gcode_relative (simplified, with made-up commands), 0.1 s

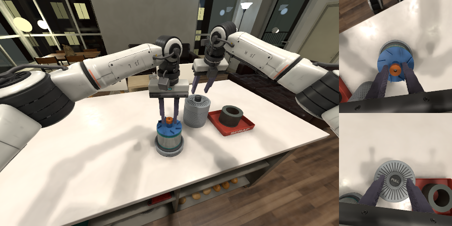R 670 -209 208, 36 2 -93, 6 -100 0, 58. L 506 -38 164, 0 -1 -100, 8 100 -1, 38. Base. Head -5 38. Camera 156 -8 475, 78 -7 -62, -9 -100 0

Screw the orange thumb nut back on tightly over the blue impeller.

T2 G91 G1 X0.9 Y-0.3 Z1.0 A0.1 B0.4 C11.8 S37.6
